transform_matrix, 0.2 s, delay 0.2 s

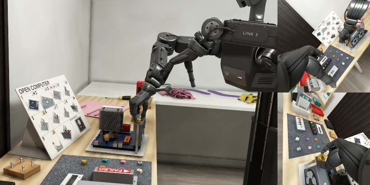R 564 73 158, 0 0 -100, 90 44 0, 14, tips 8 21 104, 17 58 106, 6 38 58, -8 34 53, -18 34 47. L 494 295 351, 0 0 -100, -87 50 0, 81, tips 13 10 103, 18 -89 104, 3 -90 105, -11 -90 102, -24 -88 86. Base. Camera 844 1241 513, -22 -95 -20, -97 21 6
right matrix: -0.437 0.899 -0.003 0.564 0.899 0.438 0.004 0.073 0.005 -0.001 -1.000 0.158; gripper: 0.014; thumb: 0.008 0.021 0.104; index: 0.017 0.058 0.106; middle: 0.006 0.038 0.058; ring: -0.008 0.034 0.053; little: -0.018 0.034 0.047
left matrix: -0.501 -0.866 0.002 0.494 -0.866 0.501 -0.004 0.295 0.002 -0.004 -1.000 0.351; gripper: 0.081; thumb: 0.013 0.010 0.103; index: 0.018 -0.089 0.104; middle: 0.003 -0.090 0.105; ring: -0.011 -0.090 0.102; little: -0.024 -0.088 0.086
base: 0.000 0.000 0.000

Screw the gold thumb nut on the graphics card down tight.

right matrix: -0.437 0.899 -0.003 0.564 0.899 0.437 0.004 0.073 0.005 -0.001 -1.000 0.158; gripper: 0.000; thumb: 0.008 0.039 0.103; index: 0.020 0.040 0.102; ring: -0.008 0.034 0.052
left matrix: -0.501 -0.866 0.000 0.494 -0.866 0.501 -0.003 0.295 0.002 -0.002 -1.000 0.351
